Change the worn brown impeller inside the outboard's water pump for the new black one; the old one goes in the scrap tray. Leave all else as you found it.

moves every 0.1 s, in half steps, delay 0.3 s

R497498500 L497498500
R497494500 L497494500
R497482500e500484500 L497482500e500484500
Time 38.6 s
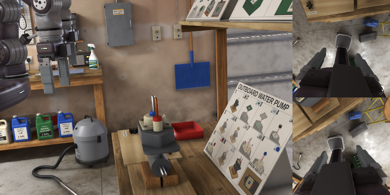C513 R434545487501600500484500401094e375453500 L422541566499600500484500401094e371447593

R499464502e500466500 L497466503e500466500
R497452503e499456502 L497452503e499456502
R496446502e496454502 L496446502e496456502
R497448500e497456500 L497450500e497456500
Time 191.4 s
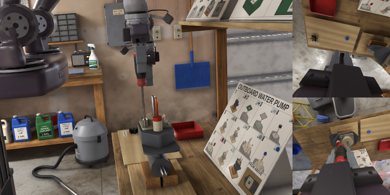C513 R493539499501600500486500599033e446432483 L495566578500600500515500401019e459449573

R497498500500538500500
R497498500500582500500
R497498497498608499500
R497498497498612499500
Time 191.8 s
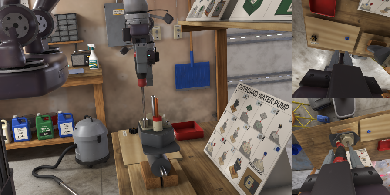C513 R493539499501600500487500599048e446432483 L495566578500600500515500401019e459449573

R497498500498614499500
R497498500500612500500
R497498500500614500500
R498498499498614499500
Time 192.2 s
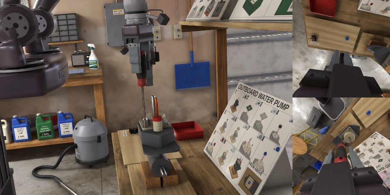C513 R493539499500600499553500585048e446432483 L495566578500600500515500401019e459449573

R498500499498612499500
R496500499500614500500
R496498499500614500500
R497498500500614500500
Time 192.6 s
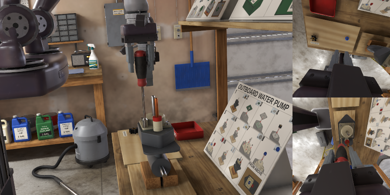C513 R493539499500600499598500518048e446432483 L496566578500600500515500401019e459449573

R497498500498614499500
R498498499498614499500
R498498499500614500500
R497500500500612500500
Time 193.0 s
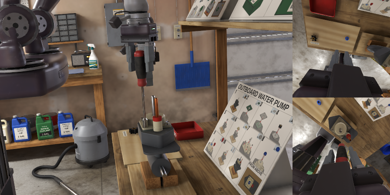C513 R493539499500600500580500439048e446432483 L495566578500600500515500401019e459449573

R497500500500612500500
R496498499500612500500
R497498497498616499500
R498498499498616499500
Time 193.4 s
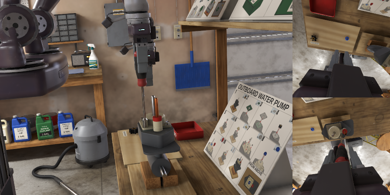C513 R493539499499600500508500400048e446432482 L495566578500600500515500401019e459449573

R497498500500612497500
R497498500500612497500
R497498500500612500500
R498498499500614500500
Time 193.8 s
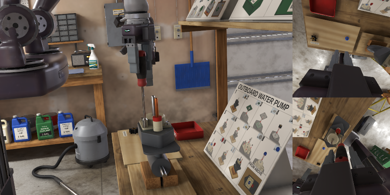C513 R493539499500600500432500427048e446432482 L495566578500600500515500401019e459449573

R498498499498614499500
R498500499498612499460
R497498500498578499460
R497498500501532498460
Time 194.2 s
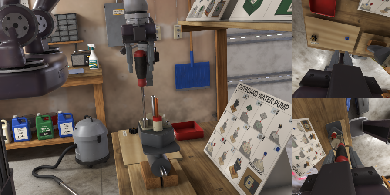C513 R493539499500600501400500500048e446432482 L495566578500600500515500401019e459449573

R497498500501506498490
R497498500500496500490
R497498500500462500490
R497498500502418501500
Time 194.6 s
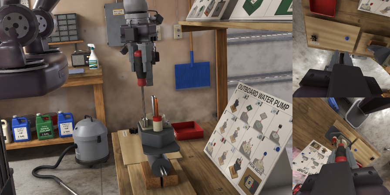C513 R493539499501600500415500553031e446432482 L496566578500600500515500401019e459449573

R497498500502394501500
R497498500502386501500
R497498500502386501500
R497498500502386501500
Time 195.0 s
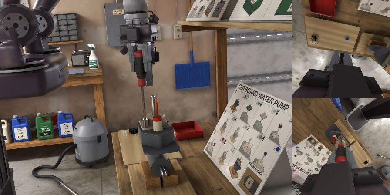C513 R493539499501600500404501528031e446432482 L496566578500600500515500401019e459449573

R497498500502386501500
R497498500502386501500
R497498500502388501500
R497498500500386503500
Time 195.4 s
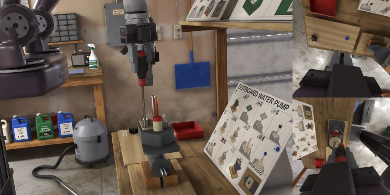C513 R493539499501600500415501447030e446432482 L495566578500600500515500401019e459449573

R497498500500388503500
R494498501500386503500
R494498501502388501500
R496498499500388503500
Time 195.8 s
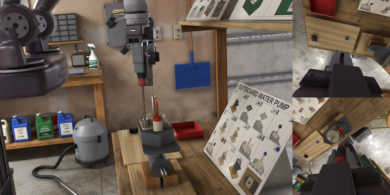C513 R493539499500600500482500402030e446432482 L496566578500600500515500401019e459449573

R496498499500388503500
R496498499500384503500
R496498499500386503500
R496498499500386503500
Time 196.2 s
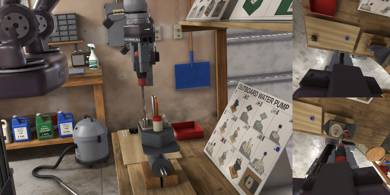C513 R493539499500600500560500420030e446432483 L495566578500600500515500401019e459449573

R496498499500386503500
R496498499499384502500
R496498499500384500500
R497498497502388501500
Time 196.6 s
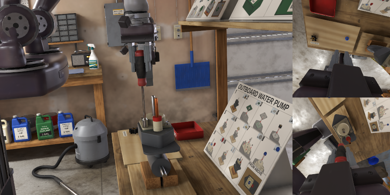C513 R493539499500600500599500490030e446432483 L496566578500600500515500401019e459449573

R498498499500388503500
R498498499499386502500
R497498500500386500500
R497498500500388500500
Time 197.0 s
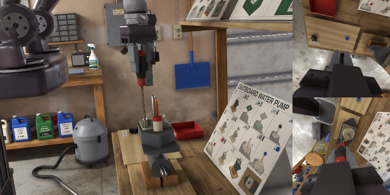C513 R493539499501600500574500567030e446432482 L495566578500600500515500401019e459449573

R497498500500422500500
hold
R498498499502494501500
hold
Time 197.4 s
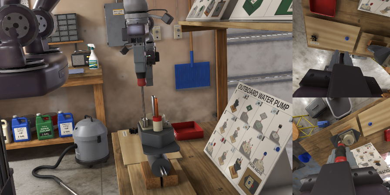C513 R493539499501600499501501600030e446432483 L496566578500600500515500401019e459449573

hold
hold
hold
hold
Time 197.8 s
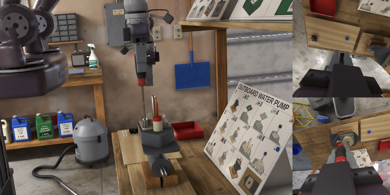C513 R493539499500600499486501599030e446432483 L496566578500600500515500401019e459449573

R496498502
hold
hold
hold
R497498500503500500518
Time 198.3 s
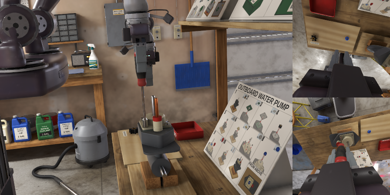C513 R493539499500600499487501599030e446432483 L496566578500600500515500401019e459449573

hold
hold
R497498500500500500500
R497498500500518500500
R498498499500560500500
